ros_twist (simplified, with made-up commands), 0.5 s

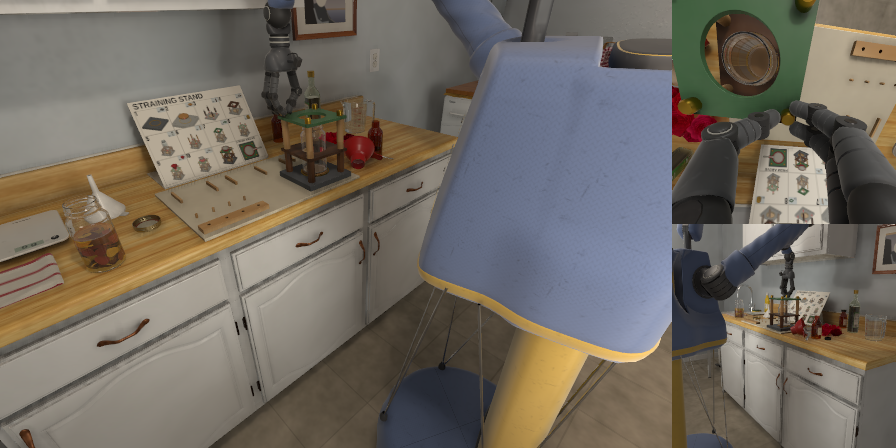R 745 -110 1159, 0 3 -100, 20 98 3, 11, tips 0 -16 176, 15 16 177, -15 18 177. Base. Camera -36 776 1426, 48 -71 -52, -84 -54 -2

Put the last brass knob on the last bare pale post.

twist: {linear: {x: 0.000, y: 0.000, z: 0.000}, angular: {x: 0.00, y: 0.00, z: 0.00}}
gripper: {position: 0.031}
thumb: {thumb_x: 0.000, thumb_y: -0.019, thumb_z: 0.000}
index: {index_x: 0.000, index_y: 0.014, index_z: 0.002}
middle: {middle_x: 0.000, middle_y: 0.009, middle_z: 0.002}
cmd_vel: {linear: {x: 0.000, y: 0.000}, angular: {z: 0.000}}
